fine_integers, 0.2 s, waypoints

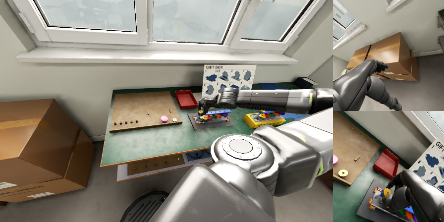R 251 -554 97, 0 0 -100, 80 -60 0, 11, tips 15 29 124, 16 65 125, 7 44 66, -10 42 58, -21 41 53. L 450 241 248, 0 0 -100, -100 0 0, 96, tips 15 12 123, 21 -106 124, 4 -106 125, -13 -107 122, -28 -104 102. Base. Head -46 41. Camera 120 -61 559, 42 -54 -73, -71 -70 10
25134,-55427,9694,28038,14101,-67,1055,1549,2913,12415,1568,6507,12541,663,4429,6574,-1005,4210,5837,-2134,4119,5302,44985,24118,24849,-22214,22214,11,9600,1504,1199,12308,2110,-10566,12423,397,-10620,12530,-1255,-10691,12154,-2815,-10438,10221,0,0,0,-7977,7213

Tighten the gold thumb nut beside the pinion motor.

25208,-55410,9733,30318,8143,-64,0,1683,3381,12317,1534,6026,12442,658,4465,6596,-1064,4266,5778,-2074,4115,5316,45016,24130,24834,-22220,22218,14,9600,1504,1199,12309,2110,-10566,12423,397,-10620,12530,-1255,-10691,12154,-2815,-10438,10221,3,1,-3,-7970,7207
